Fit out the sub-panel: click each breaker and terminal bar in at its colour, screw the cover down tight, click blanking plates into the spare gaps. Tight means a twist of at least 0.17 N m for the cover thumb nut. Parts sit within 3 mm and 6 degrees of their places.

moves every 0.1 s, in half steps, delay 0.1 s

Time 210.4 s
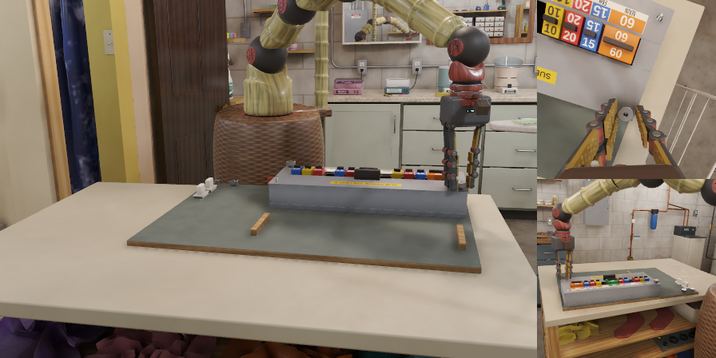C515 R599580543500600500597500523029e547468626

R497496503500492500500
R497496503500514500500
R498496501500558500500
R498496501500598500500
R498496501499622498494
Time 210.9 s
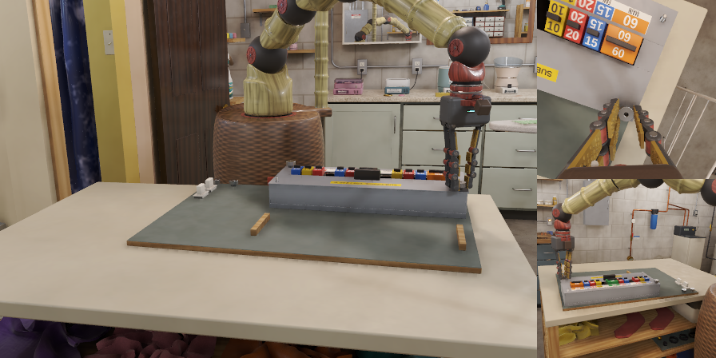C515 R599580543499600501600501493022e548468626

R498496501499628498500
R498496501499628498500
R498496501500628500500
R498496501500628500500
R498496501499628498500
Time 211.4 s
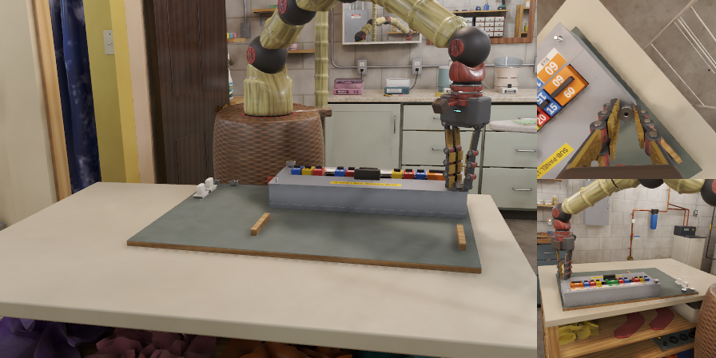C515 R599580543499600500539501408022e548468626

R497496503499628498500
R497496503499628498500
R497496503499628498500
R497496503499628498500
R497496503499628498500
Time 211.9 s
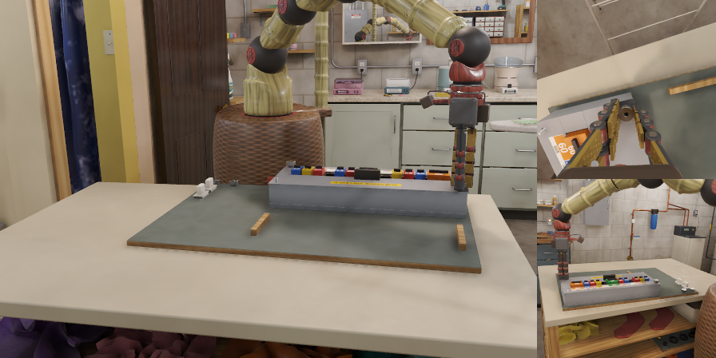C515 R598580543499600500444500417022e548468626

R497496503499628498500
R497496503499628498500
R497496503499630498500
R497496503499630498500
R497496503499628498500
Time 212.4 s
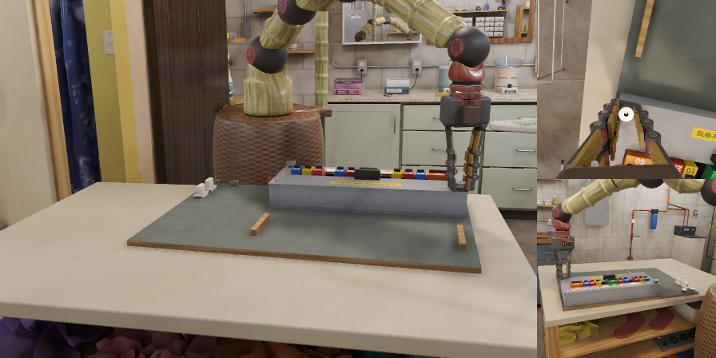C515 R598580543499600500403499524022e548468626

R497496503500628497500
R498496504500628497500
R498496504499628498500
R498496504500628500500
R498496504499628498500
